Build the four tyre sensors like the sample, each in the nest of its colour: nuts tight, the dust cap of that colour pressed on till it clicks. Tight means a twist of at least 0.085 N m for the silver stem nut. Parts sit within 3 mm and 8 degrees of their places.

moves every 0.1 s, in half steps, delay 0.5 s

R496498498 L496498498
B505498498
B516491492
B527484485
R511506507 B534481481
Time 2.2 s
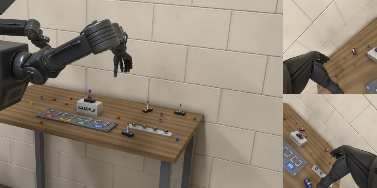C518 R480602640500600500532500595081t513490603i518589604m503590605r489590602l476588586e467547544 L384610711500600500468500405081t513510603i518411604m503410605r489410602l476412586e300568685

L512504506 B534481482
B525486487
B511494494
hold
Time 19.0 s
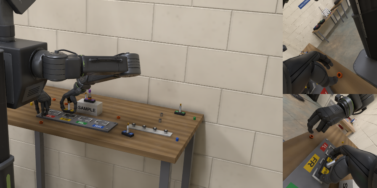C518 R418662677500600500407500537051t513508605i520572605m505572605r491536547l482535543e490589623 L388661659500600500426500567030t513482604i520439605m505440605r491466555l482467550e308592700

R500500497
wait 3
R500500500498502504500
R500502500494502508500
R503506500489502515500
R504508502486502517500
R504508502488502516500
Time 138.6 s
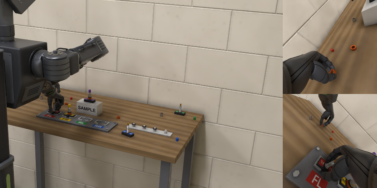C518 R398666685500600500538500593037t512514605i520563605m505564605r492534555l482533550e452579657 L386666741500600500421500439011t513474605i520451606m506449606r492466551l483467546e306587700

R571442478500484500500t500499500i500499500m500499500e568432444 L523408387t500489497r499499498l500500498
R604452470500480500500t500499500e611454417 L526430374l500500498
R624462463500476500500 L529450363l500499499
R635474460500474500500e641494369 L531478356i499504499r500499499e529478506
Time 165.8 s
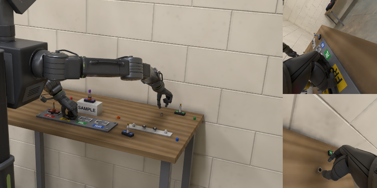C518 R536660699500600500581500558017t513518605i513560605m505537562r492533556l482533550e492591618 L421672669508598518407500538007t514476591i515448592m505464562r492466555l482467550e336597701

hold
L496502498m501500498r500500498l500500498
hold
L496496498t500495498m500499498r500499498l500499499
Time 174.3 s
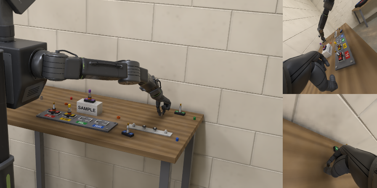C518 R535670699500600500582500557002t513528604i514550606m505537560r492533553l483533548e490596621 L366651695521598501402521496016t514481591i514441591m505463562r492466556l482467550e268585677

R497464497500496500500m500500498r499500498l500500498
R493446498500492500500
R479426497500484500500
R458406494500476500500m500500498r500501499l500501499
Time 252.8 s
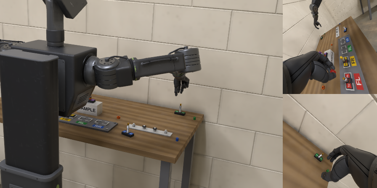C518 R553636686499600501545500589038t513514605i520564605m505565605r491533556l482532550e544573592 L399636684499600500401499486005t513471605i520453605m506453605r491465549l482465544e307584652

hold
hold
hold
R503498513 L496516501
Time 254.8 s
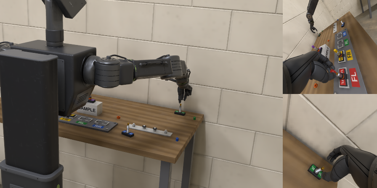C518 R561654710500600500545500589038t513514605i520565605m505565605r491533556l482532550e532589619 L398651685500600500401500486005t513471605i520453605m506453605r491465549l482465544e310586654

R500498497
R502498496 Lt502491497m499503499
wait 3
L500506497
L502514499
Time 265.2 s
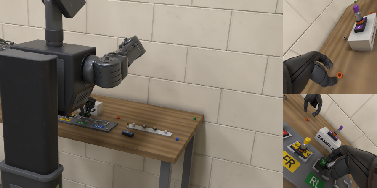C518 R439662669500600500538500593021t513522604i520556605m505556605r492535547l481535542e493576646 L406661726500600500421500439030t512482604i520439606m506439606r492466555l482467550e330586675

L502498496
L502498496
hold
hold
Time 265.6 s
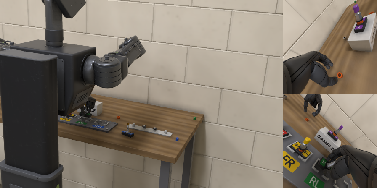C518 R439662669500600500538500593021t512522604i520556605m505556605r492536547l481535542e493576646 L406661726500600500421500439030t512482604i520439606m506439606r492466555l482467550e331586675

R502500499498500504500
R502504499494500508500
R502506499489502515500
R502508499486502517500
R502508499486502517500
R502508499491502514500
R502510499494502508500
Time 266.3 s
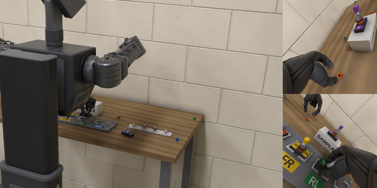C518 R440663669499600499538501593021t512522604i520556605m505556605r492536547l481535542e494576645 L406661726500600500421500439030t512482604i520439606m506439606r492466555l482467550e331586675

R502510499t502515496m501493497
R505508496
R506504495
R505502496496498493500
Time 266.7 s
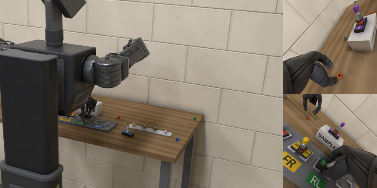C518 R439664669491599492538510592021t512522604i520556605m505556605r492536547l481535542e498578644 L406661726500600500421500439030t512482604i520439606m506439606r492466555l482467550e331586675

R500502497494498487500
R498502504494498487500
R500502506498498491500
R500502503506498492500
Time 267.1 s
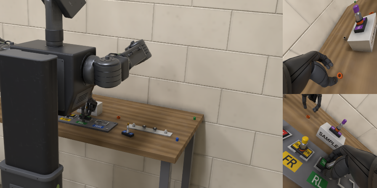C518 R440666669488599490539514591021t512522604i520555605m506556605r492536547l481535542e500579644 L406661726500600500421500439030t512482604i520439606m506439606r492466555l482467550e331586675

R500500497515500493500
R500502494519500491500
R499502496522500492500m499494498
R498502494516500494500
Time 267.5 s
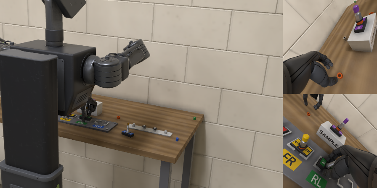C518 R440666669494599487539515591021t513522604i520555605m506556605r492536547l481535542e497579645 L406661726500600500421500439030t512482604i520439606m506439606r492466555l482467550e331586675

hold
R499500496
hold
hold
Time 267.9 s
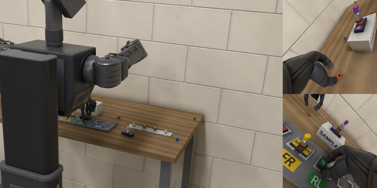C518 R440667669498600494539506592021t513521605i520555605m506555605r492536547l481535542e494580646 L406661726500600500421500439030t512482604i520439606m506439606r492466555l482467550e331586675

hold
hold
hold
R499500496
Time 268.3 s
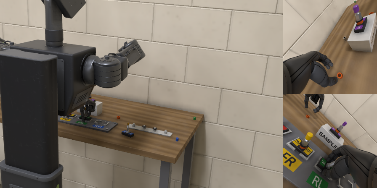C518 R439667669500600499539501592021t513521604i520555605m506555605r492536547l481535542e493581646 L406661726500600499421500439030t512482604i520439606m506439606r492466555l482467550e331586675

Rt503516495
hold
R500498497
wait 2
Rt501508498i499496499m500497499 L499514496
Rt500500501i500499500m500499500 L499530493
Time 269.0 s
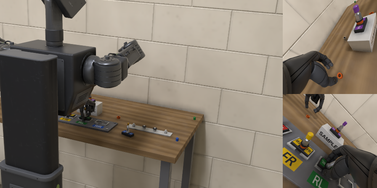C518 R439667669500600499539501592021t513522604i520555605m506556605r492536547l481535542e492581646 L406661726500600500421500439030t512482604i520439606m506439606r492466555l482467550e331586675

Rt500499500i500501500m500501500 L499542493502498499500
Rt500499500i500502500m500502500 L500542494
Rt500499499i500503500m500503500 L500538497
Rt500498500i500503500m500503500 L500532497
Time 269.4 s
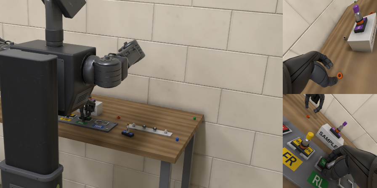C518 R439667669500600499539501592021t513522604i520555605m506556605r492536547l481535542e492581646 L406661726500600500421500439030t512482604i520439606m506439606r492466555l482467550e331586675

Rt500495500i500505500m500505500r500499503l500499503 L500520497
Rt500496500
Ri500503500m500503500r500498506l501498505
Rl501499503 Lt501497500i500505500m500503500
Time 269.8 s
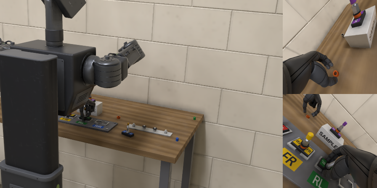C518 R439667669500600499539501592026t513520604i520558605m506558605r492536547l481535542e492581646 L406669726500600500421500439030t512482604i520439606m506439606r492466555l482467550e332589676

Ri500501500r500500503 Lt501495500i500507500m500506500
Rr500500502l500500501
Rr500500502l500500501 Lt500496500i500507499m500506499
Rl500500501 Lt500496500i500507499m500506499
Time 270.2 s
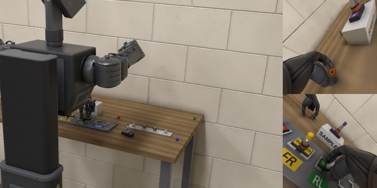C518 R439667669500600499539501592035t512515604i520563605m506563605r492535550l482534546e492581646 L406671726501600500421500438030t512482604i520439606m506439606r492466555l482467550e333590676

Rl500500501 Lt500496500i500506500m500505500
Rl500500501 Lt500496500i500505500m500504500
Rl500500501 Lt500501500i500499500m500505500
Lt500496499i500502499m499501499
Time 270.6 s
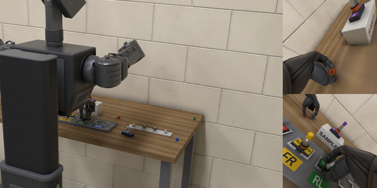C518 R439667669500600499539501592036t513515604i520563605m506563605r492534554l482533548e492581646 L406671726501600500421500438020t513478604i520446606m506445606r492466555l482467550e333590676

Lt501490497i499504498m499502498r500500498l500500498
hold
L502488496t500493498r500500498l501500498
R500496497 L502474496m500503499r500500498l501500498
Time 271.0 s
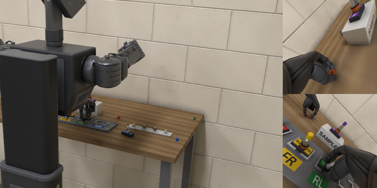C518 R439667669500600499539501592036t513515604i520563605m506563605r492534555l482533549e492581646 L406671726501600500421501438013t513476605i520451606m506450605r492466555l482467550e333590676

R502484496 L502454496500506500500r500500498e493476498
R502468496 L505438493500510500500r500500498l500500498e492468497
R502452496e506462495 L508412485500516500500r500500498l500500498
R502442499t500502500i500498500m500498500e505446493 L516392473500522500500t501493498i499504499m500504499r500500498
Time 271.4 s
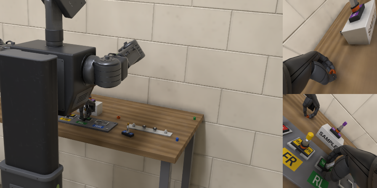C518 R439667669500600499539501592036t513515604i520563605m506563605r492534555l482533549e492581646 L406671726501600500421500438011t513474604i520451605m505450605r492466553l482467548e332590676

R502438499t500504500e498434491 L526384454500528500500t501492498r500499498l500499498
R507436496500496500500t500502500e498424486 L536384437498530501500i499505499r500499498
R531434489500492500500t500503500i500498500m500498500e525422473 L546394418498530501500
R559436483500486500500t500500501i500499500m499500500e561428458 L555408405498530501500m500504498r500499498l500499499
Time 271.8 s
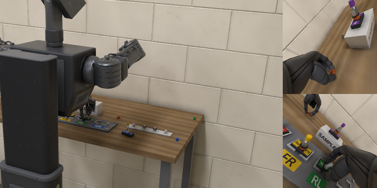C518 R439663669500600499539500592036t513515604i520563605m506563605r492534555l482533549e493578646 L406662725501600500418501442011t512474604i520452605m505450605r492466551l482467546e330586675

R592446478500480500500e597438437 L563426392498530501500
R617458473500476500500t500499500 L568444383500532500500
R630472470500474500500 L570462379500532500500
R634482466500474500500e649500382 L571478375500530500500
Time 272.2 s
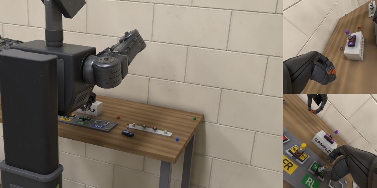C518 R441653668500600499537500593031t513518604i520561605m506561605r492534555l482533549e494566643 L411643717500600500410501456011t512474604i520452606m505450605r492465549l482466544e327579672

R634492466500474500500e655534361 L571498375498530501500
R636500464500474500500e651562338 L570516376497530500500
R637508466500474500500e632580319 L567540381497530500500
R637514466500474500500e606586310 L560560392499530498500
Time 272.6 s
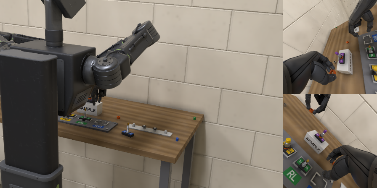C518 R455646666500600500527500596031t513518605i520561605m505561605r492534555l482533549e507558635 L420634701500600501405500470011t512474604i520452606m505450605r492464547l482465543e328576672

R636522467502474499500e577588311 L544576417499528498500
R631532468502476499500e549584328 L528580444499524498500
R620546470502476499500e526576359 L514570470499516498500
R602556475500478497500e512564397 L504554486
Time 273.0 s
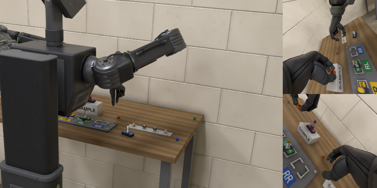C518 R480644660499600500510500600031t513518604i520561605m505561605r492534555l482533549e538564606 L433634680500600501401500488011t512474604i520452606m505450605r492464547l482465543e337574678

R572556480500482497500e503544439 L500534494
R542548487500488497500
R519530494
R506514498500496500500
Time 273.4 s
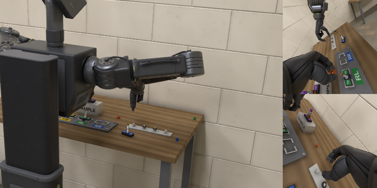C518 R500648656499600500497500600031t513517604i520561605m505561605r492534555l482533549e547575583 L440646669500600500400500501011t512474604i520452606m505450605r492464547l482465543e345579683

hold
hold
hold
hold
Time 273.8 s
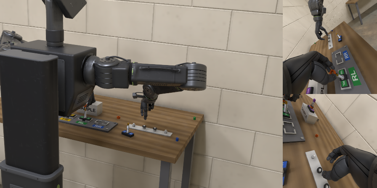C518 R512658653500600500487500599031t513517604i520561605m505561605r492534555l482533549e549584570 L440651668500600500400500504011t512474604i520452606m505450605r492464547l482465543e347583684

hold
hold
R496498501 L494500500
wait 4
R496514498 L499506496
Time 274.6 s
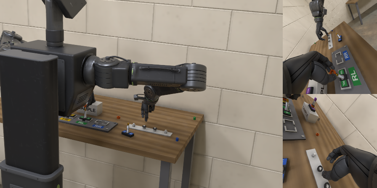C518 R512658653500600500486500599031t513517604i520561605m505561605r492534555l482533549e549584570 L440651668500600500400500504011t512474604i520452606m505450605r492464547l482465543e347583684

R495530497 L500512494t500493498i499505498m500503499
R496542498 L499518496
R497544497 L500522497t500494499r500500501
R497540497 L499524498t501494499i499504499
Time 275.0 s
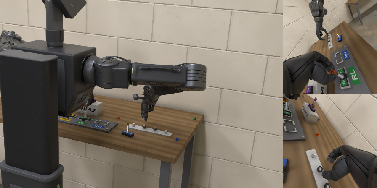C518 R512658653500600500486500599031t513517604i520561605m505561605r492534555l482533549e549584570 L440651668500600500400500504011t512474604i520452606m505450605r492464547l482465543e347583684

R497534497t500503500i500498500m501497500 L497526497m500502499l500500501
R497522497t500505500i500495500m501495500 L497534497i499503499
Rt500505500 L499542498e510524502
Rt500504500i500495500m500495500 L499544498e515522503
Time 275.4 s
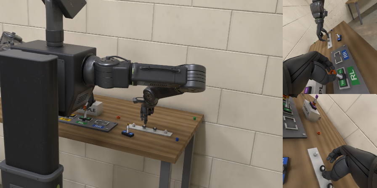C518 R511664653500600500486500599031t513517604i520561605m505561605r492534555l482533549e549587572 L440654668500600500400500504011t512475604i520453605m505450605r492464547l482465543e348585684

Rt500504500i500495500m500495500 L499538498t501495499i500503499e510518502
Rt500504500i500495500m500495500 L499524498t500498500i500501500m500501500e506516500
Rt500504500i500495500m500495500 L496512498t500501500i500499500m500499500e503506500
Rt500499500i500495500m500499500 Lt500501500m500498500e500502500
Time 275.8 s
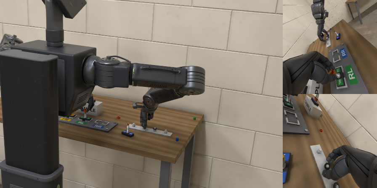C518 R511669653500600500486500599023t513521604i520557605m506557605r492534555l482533549e549588574 L440660668500600500400500504011t512475604i519452605m505450605r492464548l482465544e348588684

Ri500494500 Lt500502500i500498500m500498500
Rt500506498i499499499m499497498 L499500498t500503500i500497500m500497500
Ri499499499m499496499r500500498l501500499 Lt500505500i500493500m500494500r500500501l500500501
Rl501500498 Li500491500m500494500r500500503l500500502
